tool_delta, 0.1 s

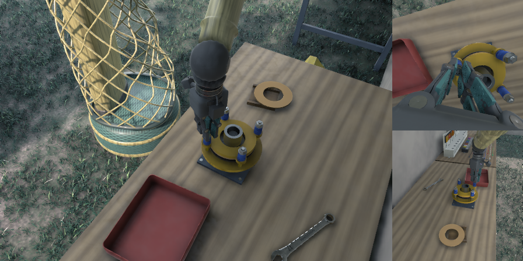R 29 663 552, 0 100 0, 88 0 48, 13. Camera 815, 0 77 64, 100 0 0

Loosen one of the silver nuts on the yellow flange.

R500500501500500484487
